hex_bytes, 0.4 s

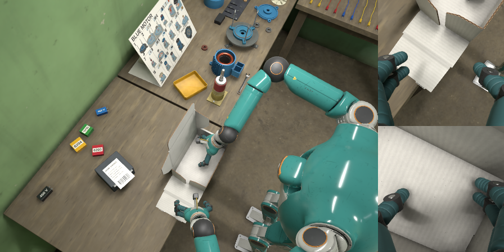R 113 1264 521, -38 93 4, 0 -4 100, 92, tips 0 -55 145, 12 55 146, -12 54 147. L 67 1188 272, -11 84 54, 99 7 9, 93, tips 0 55 145, 12 -54 147, -12 -54 147. Base. Camera 2086, 4 89 46, 100 -5 0

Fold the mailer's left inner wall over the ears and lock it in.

8008008008008008004118007F47F580080080080080080048284C8318D89C99B7441800800800800800800800800800800800800
